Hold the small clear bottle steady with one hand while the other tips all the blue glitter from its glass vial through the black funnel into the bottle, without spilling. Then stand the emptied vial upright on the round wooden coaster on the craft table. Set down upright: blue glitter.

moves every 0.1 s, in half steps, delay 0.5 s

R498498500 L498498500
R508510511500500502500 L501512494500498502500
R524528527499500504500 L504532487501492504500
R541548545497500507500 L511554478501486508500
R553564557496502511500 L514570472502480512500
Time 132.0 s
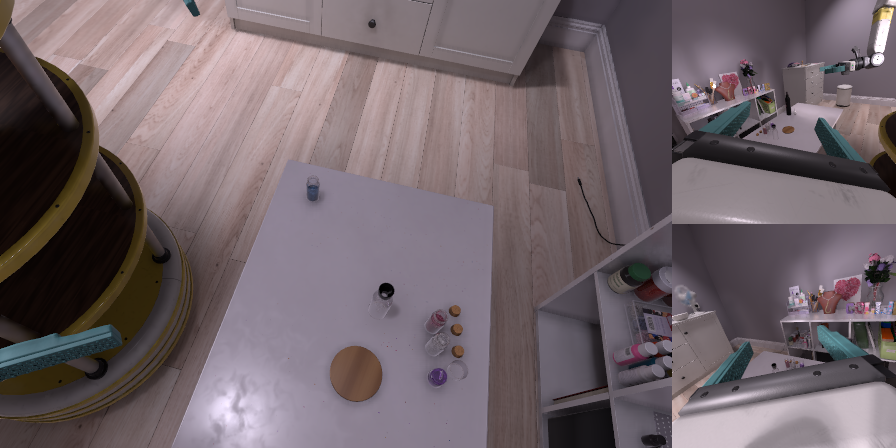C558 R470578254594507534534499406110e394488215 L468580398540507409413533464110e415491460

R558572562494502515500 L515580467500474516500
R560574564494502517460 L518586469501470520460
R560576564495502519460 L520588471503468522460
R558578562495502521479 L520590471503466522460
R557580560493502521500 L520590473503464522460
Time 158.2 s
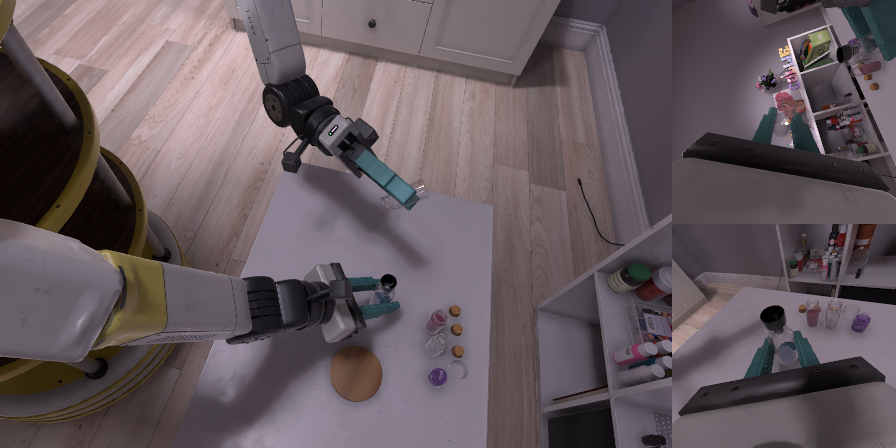C558 R536661309579555529534500406034e439548270 L538611326568501426532590530027e459538411

R498500498500500500534 L496498517464484558500
L494500517464482556500
L495500519463480554500
L494500515463478554500e486494526
L494500517465476554500e486494526
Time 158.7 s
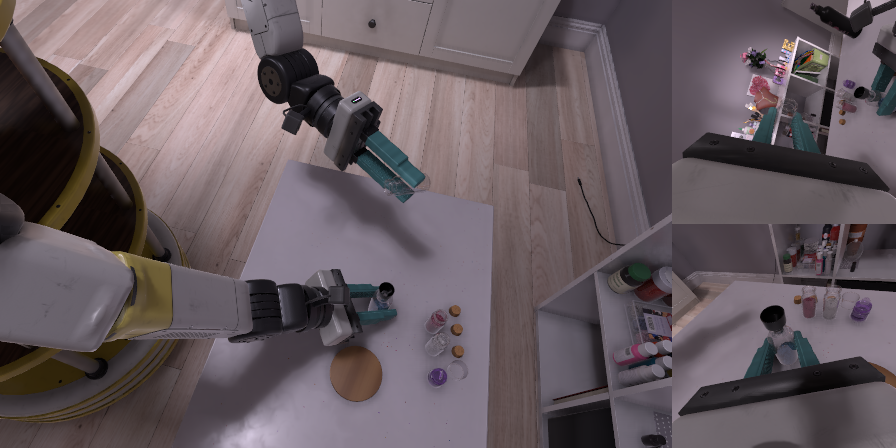C558 R537667308579555526531500405034e438555274 L539610330570515430477597498027e458529418

L495500519465474554500
L493502519463474552500
L493502521463472550500
L493502523465470548500
L495500521472474541500
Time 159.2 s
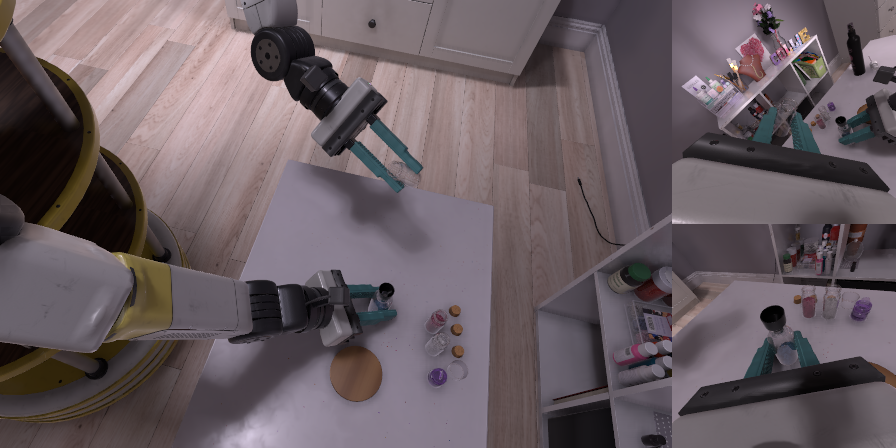C558 R537667308579555526531500405034e438555274 L538611335571529436436566459027e454525425

L497500519478480531500e492498511
L499500510488488518500
hold
hold
L498496500500500498500
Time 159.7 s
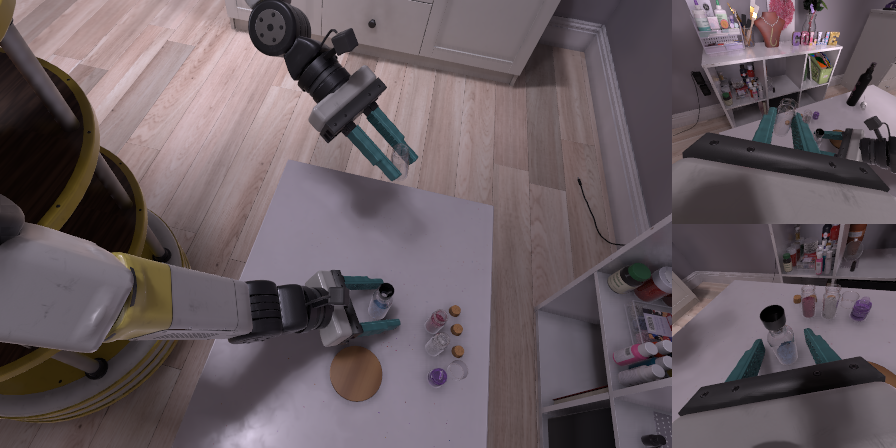C558 R537667308579555526531500405068e438555274 L536612341570542442432513428027e451522431

hold
hold
R487490496
R475480492
R458462486
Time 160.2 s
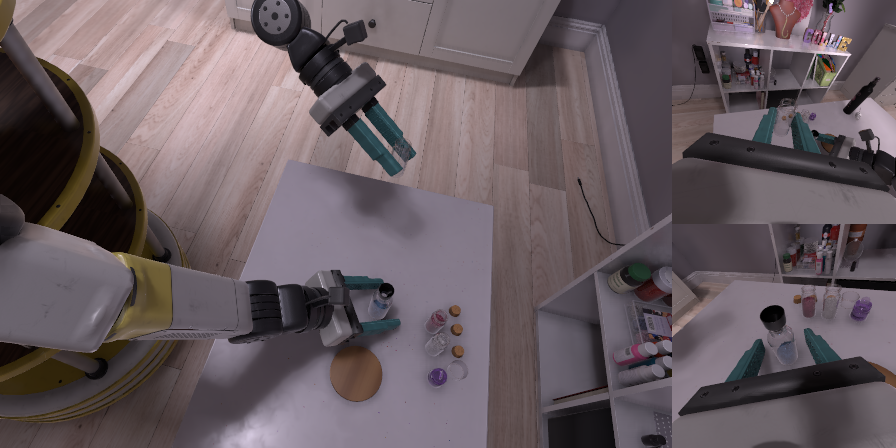C558 R537667308579555526531500405068e438555274 L536612343569546444437500422027e450521433

R443444482
R439426471500500502500
R442412462499500506500 L497500494
R450408449497500510500 L493504469
R458410435496498515500 L487508437500502500500
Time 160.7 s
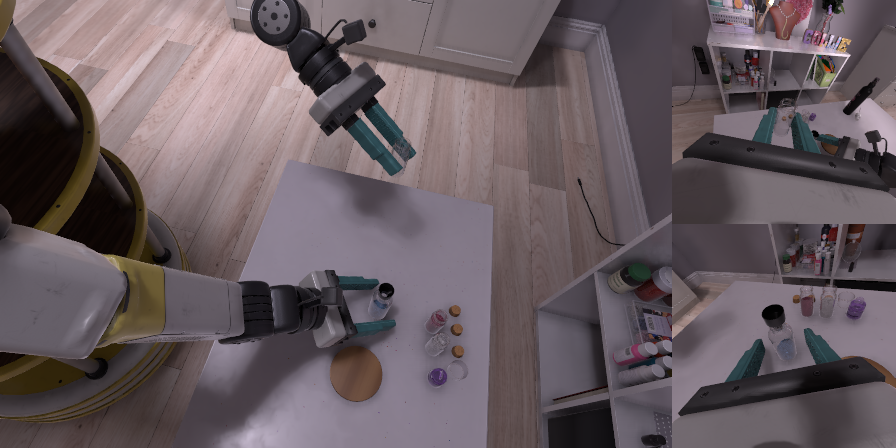C558 R533664307579555526531500405068e438552272 L536612343569545444437500422027e449521433

R467416426496498517500 L480512406500504500500e539508436
R470420418494500517500 L478518390502506500500e543516421
R471424413494500517500 L477522382502506500500e542522413
R475428413496500515500 L475528382500506500500
R479440424497498510500 L475536384500508500500
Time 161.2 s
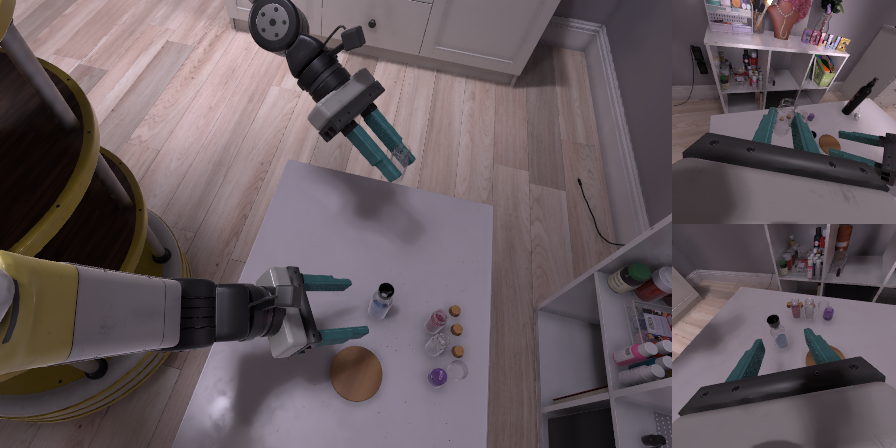C558 R518643296576560524531500405068e440524259 L536613338569545444437500422027e451521431

R483456440497498508500 L477544388500508500500e521548410
R489474465 L479558396500508500500e510566416
L478572406500508500500e500578419
L482586422500508500500e487590427
L485596438500506500500e477600437
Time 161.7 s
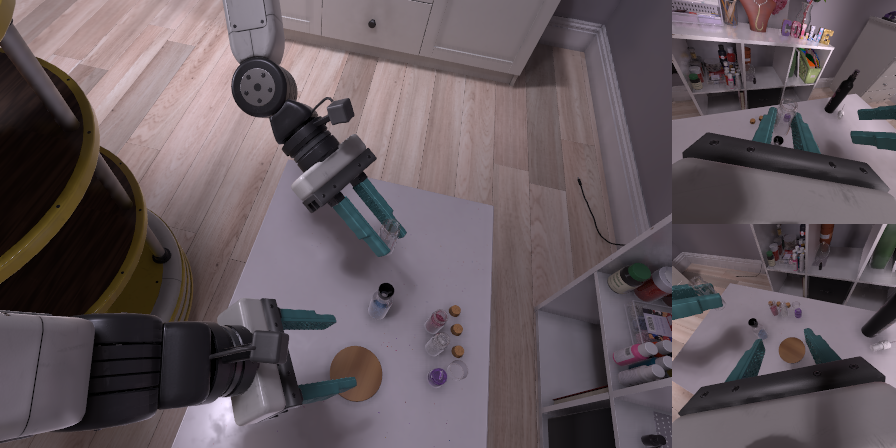C558 R511623274567571522531500405068e432496246 L530619308566546440432500426027e461526411

L490598457500504500500e468598446
L492592475500504500500e469580444
L494576489e477552443
R500498500 L497560494e481540450
L500546498e482530460
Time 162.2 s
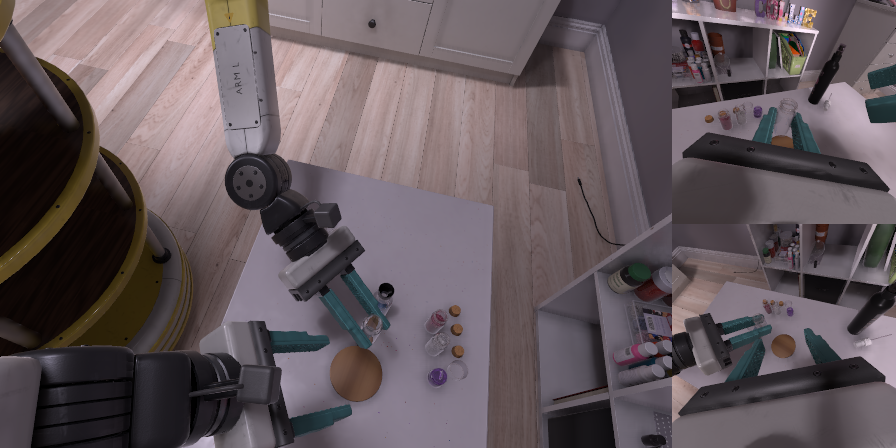C558 R509618268565573521531500405068e426490241 L525639283561546435427500432027e463544388

L498536500e487522466
L498522500e488516475
L498514502e490514485
hold
L498500500
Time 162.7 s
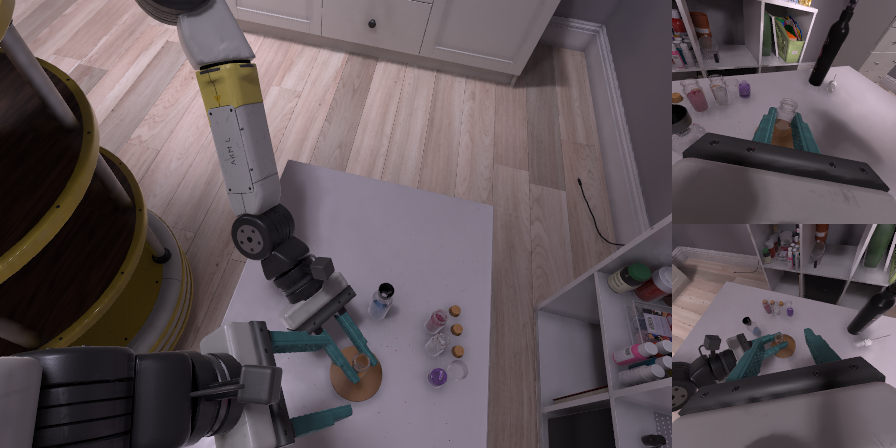C558 R509618268565573521531500405068e426490241 L524661277559546434425500433027e456562374

hold
hold
hold
hold
R501500504
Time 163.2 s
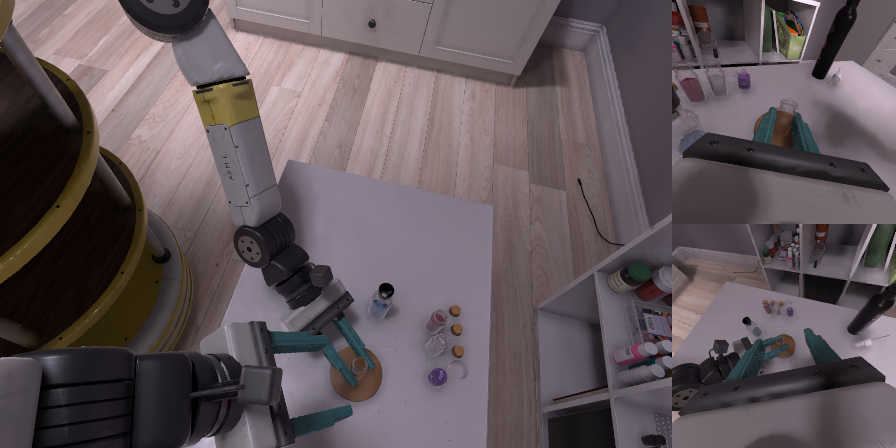C558 R509618268565573521531500405068e426490241 L524666277559546434426500433027e454566369

hold
R498498502
hold
hold
L498498500500502500533
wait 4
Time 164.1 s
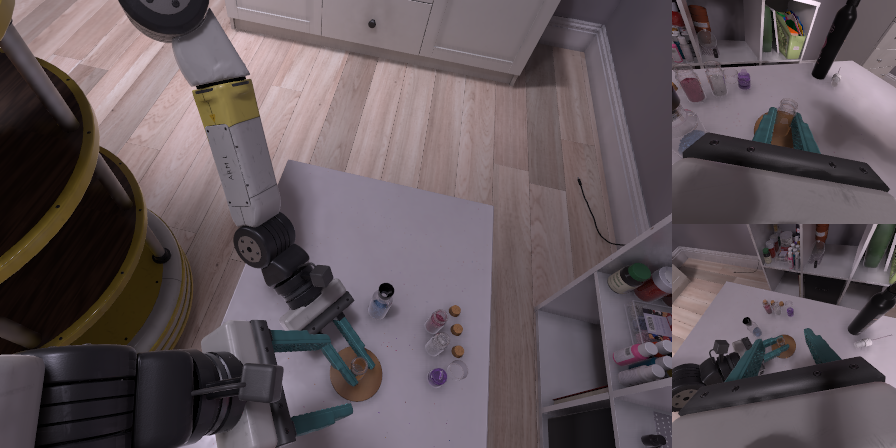C558 R509618268565573521531500405068e426490241 L524666277559546434426500433027e454566369

hold
hold
hold
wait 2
L498496502
L493488507
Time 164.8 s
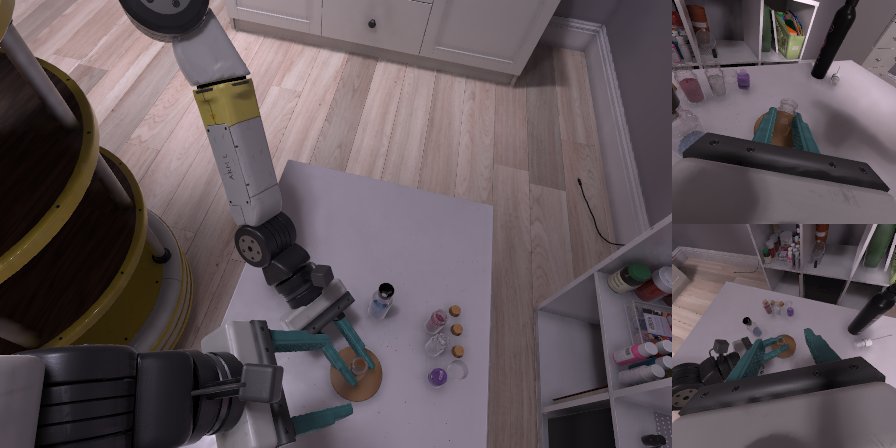C558 R509618268565573521531500405068e426490241 L524666277559546433425500434035e454566369

L488476514
L483454519
L481432521
L479410523
L477396526
L476390526
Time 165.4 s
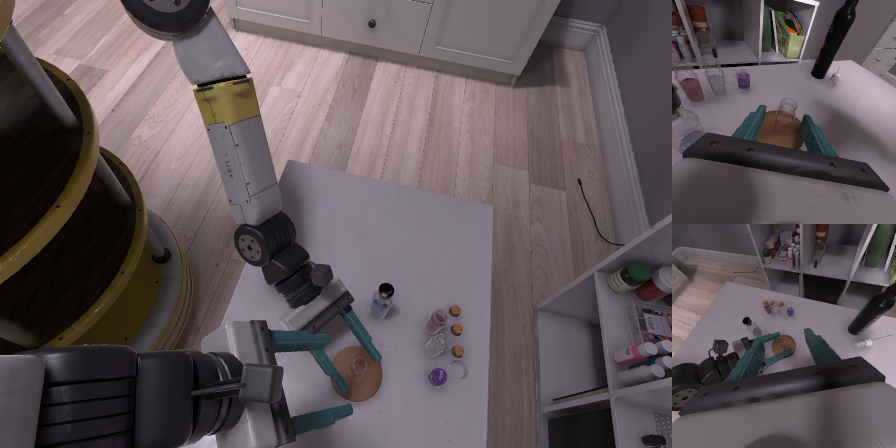C558 R509618268565573521531500405068e426490241 L523665277559546433425500434060e454565370

L476400526500500502500e522406537
L470452533511500508500e514424516
L467508537521500517500
L472532528523500521500
L482528517521500519500e508450442
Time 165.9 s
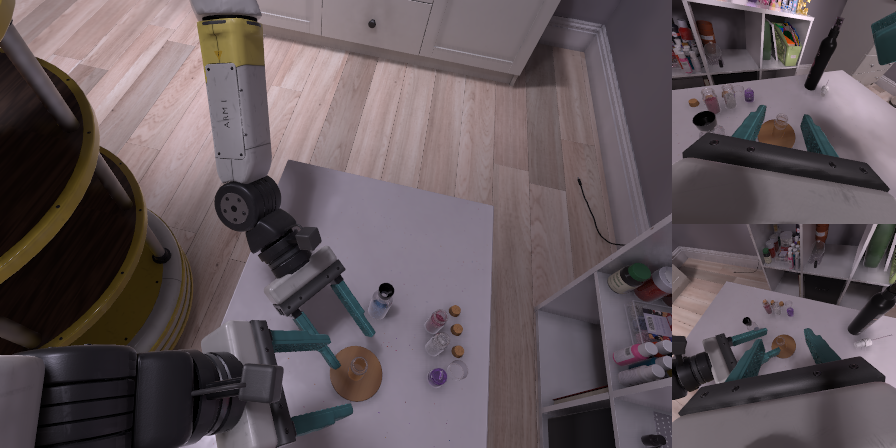C558 R509618268565573521531500405068e426490241 L518646283559546434425500434060e463545381

L491514507514500512500e505464453
Le501486478
hold
hold
hold
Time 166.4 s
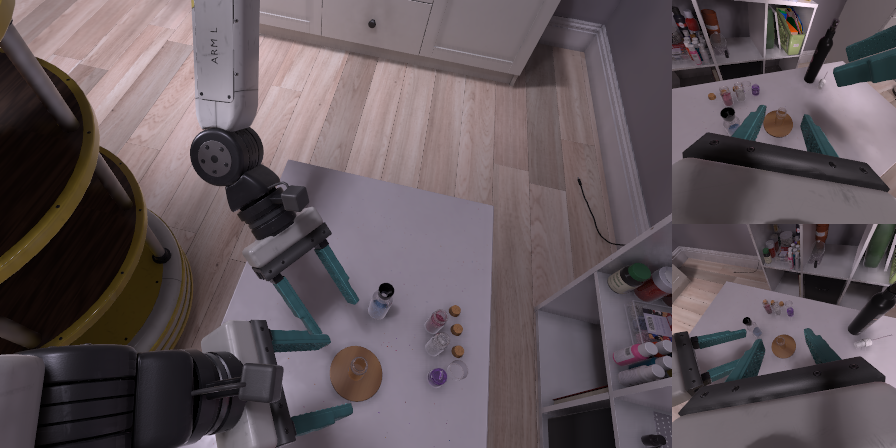C558 R509618268565573521531500405068e426490241 L511636291555557439425500433060e468525383

hold
hold
hold
hold
hold
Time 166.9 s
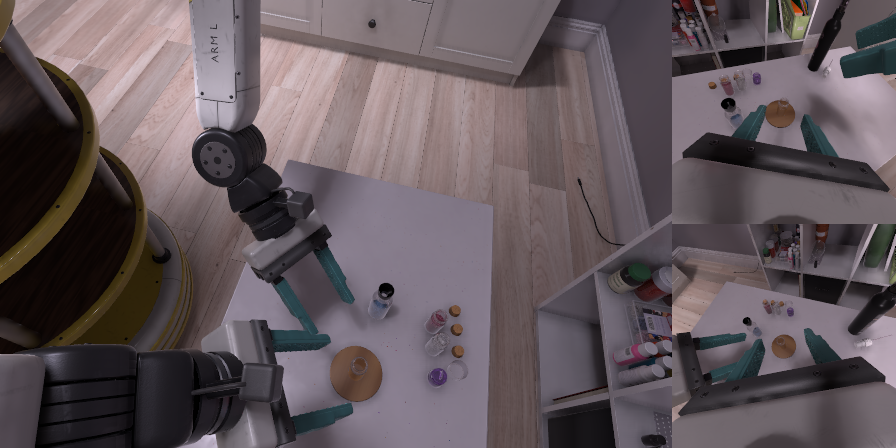C558 R509618268565573521531500405068e426490241 L510639292550566444425500433060e468520377

hold
hold
hold
hold
hold
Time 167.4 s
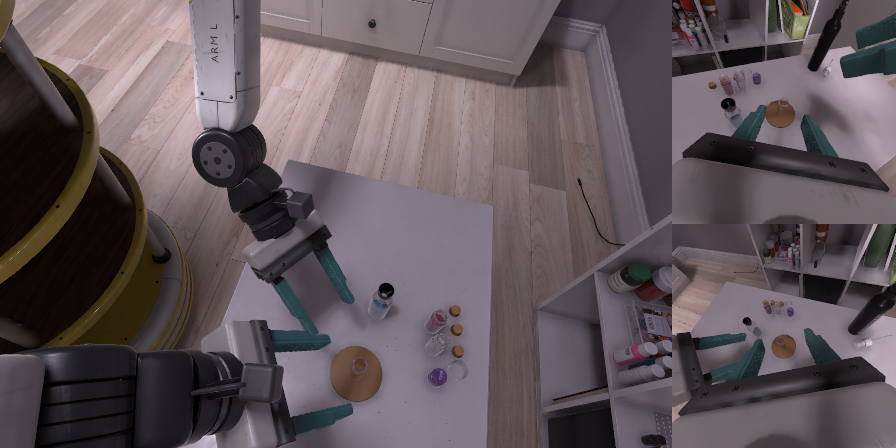C558 R509618268565573521531500405068e426490241 L510639292550566444425500433060e468520377

done
